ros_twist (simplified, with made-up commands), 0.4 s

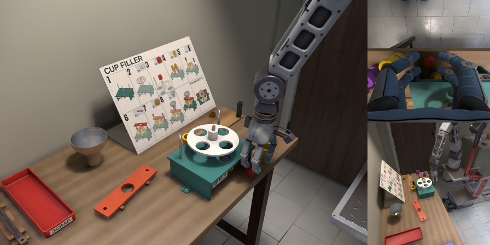R 628 173 59, 0 0 -100, -3 100 0, 36, tips 19 -26 146, 18 27 146, -18 26 146, -18 -26 147. Base. Camera 305 836 657, 57 -62 -55, -74 -68 -1

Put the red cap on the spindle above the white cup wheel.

twist: {linear: {x: 0.003, y: -0.001, z: -0.045}, angular: {x: 0.00, y: 0.00, z: 0.00}}
gripper: {position: 0.036}
thumb: {thumb_x: 0.000, thumb_y: 0.000, thumb_z: 0.000}
index: {index_x: 0.000, index_y: 0.000, index_z: 0.000}
middle: {middle_x: 0.000, middle_y: 0.000, middle_z: 0.000}
ring: {ring_x: 0.000, ring_y: 0.000, ring_z: 0.000}
cmd_vel: {linear: {x: 0.000, y: 0.000}, angular: {z: 0.000}}
